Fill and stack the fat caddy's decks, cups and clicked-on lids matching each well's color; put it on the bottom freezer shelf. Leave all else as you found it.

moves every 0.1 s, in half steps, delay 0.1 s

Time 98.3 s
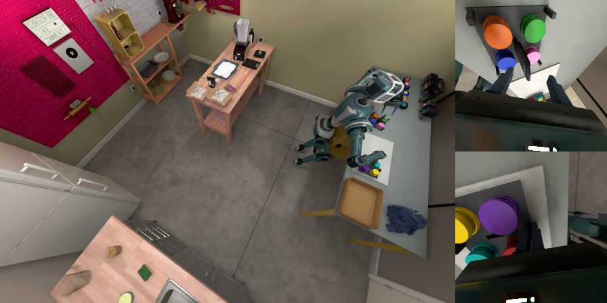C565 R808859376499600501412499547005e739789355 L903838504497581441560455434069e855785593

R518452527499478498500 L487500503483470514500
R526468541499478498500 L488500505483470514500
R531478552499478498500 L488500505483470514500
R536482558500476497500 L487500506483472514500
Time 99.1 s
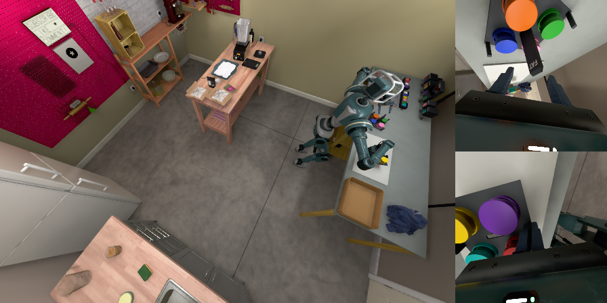C565 R819846394499600500401499516005e760789350 L897838506512564424589459479069e842789603

R540482560500478497500 L487500506482472513500
R540484560502476499500 L488500507482470513500
R542482559500474497500 L488500507482470513500
R545480559500474497500e588480520 L486502509481470511500
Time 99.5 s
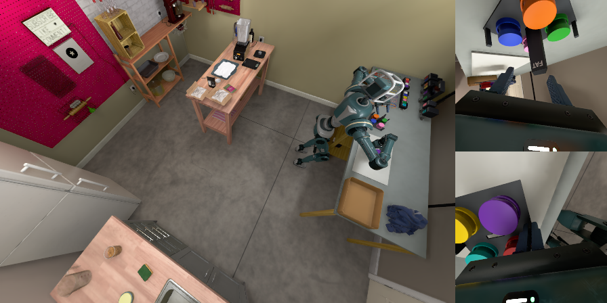C565 R828843407499600500400499499005e781786350 L894838507523555420594466504069e834790607

R545480559500476497500 L485502510479470510500
R544480562500480497500 L483502511480472507500
R543478563500484497500 L486502512481472505500
R536480556500486497500 L488504510483474504500
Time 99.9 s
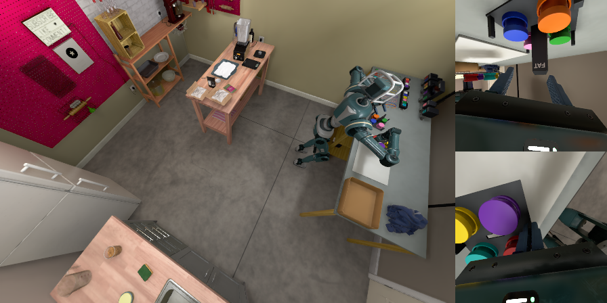C565 R838839419499600500402499481005e800783356 L891839509537545419592475529069e826791610

R532484544500488497500 L488500507483480504500
R528486539502490496500 L487498506484482503500e488488505
R533482545502488496500 L488502510486480502500
R539480556500484497500 L484506516483474499500
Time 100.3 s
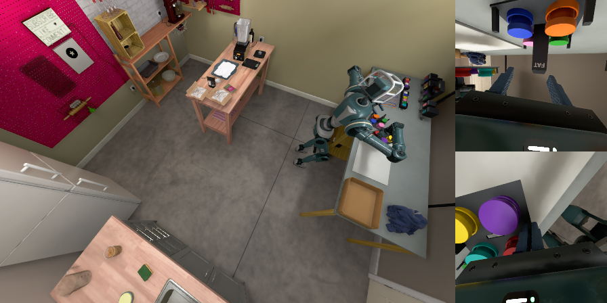C565 R845836430499600499404499472005e813780363 L888839511549535421587483546069e822790612

R546482564502482499500 L480506520478474495500
R548482567502482499500 L478504521475474495500
R547486565500482497500 L476502521472476492500
R550490565502480496500 L473504520471480490500
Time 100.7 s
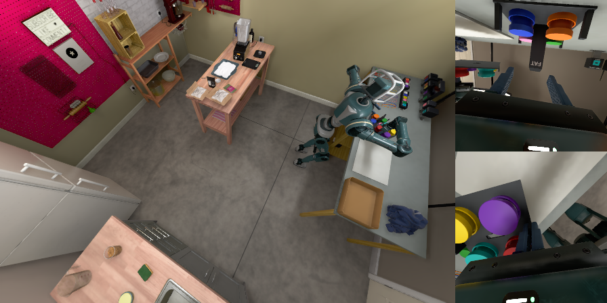C565 R854833443498600500408498460005e826778374 L885840515564523427576490564069e819789612

R550492565502480496500 L473502520473484489500
R550494565502480496500 L476502521475486489500
R551498567500480497500 L483502514482492491500
R552500568502480499500 L492500506492498496500
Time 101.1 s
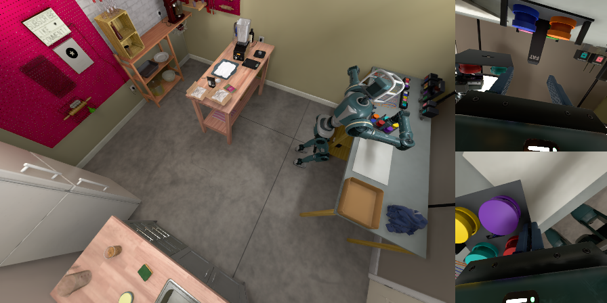C565 R864831456499600499415499447005e836778388 L879840519574504433567498574069e821791612

R549500568503482497500 L498500501
R548498567502482496500
R547500562502480496500
R545502554500480497500
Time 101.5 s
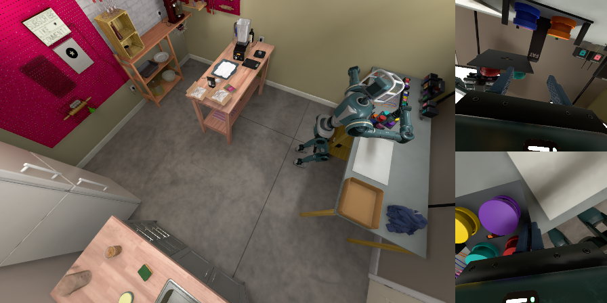C565 R875832471499600499423499436005e843779404 L877840520575500434566500575069e822791611

R540504547502484499500
R535508544503490497500
R528510536502492496500
R520508527502494496500
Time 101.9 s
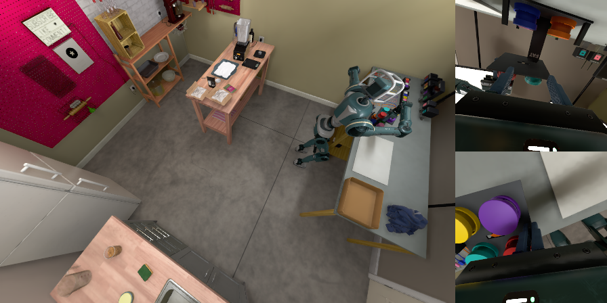C565 R884833481499600499432498427005e846780418 L878840520575500434566500575069e822791611

R511504517503496497500
R505500506
hold
L500500500
